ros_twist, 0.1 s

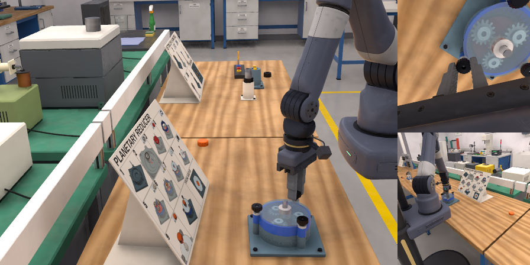R 335 211 91, 0 -1 -100, 64 77 -1, 24. Base. Camera 526 1256 655, 4 -93 -36, -100 -3 -3

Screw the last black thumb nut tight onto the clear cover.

twist: {linear: {x: 0.009, y: 0.006, z: -0.001}, angular: {x: -0.01, y: 0.02, z: -1.92}}
gripper: {position: 0.014}
cmd_vel: {linear: {x: 0.000, y: 0.000}, angular: {z: 0.00}}
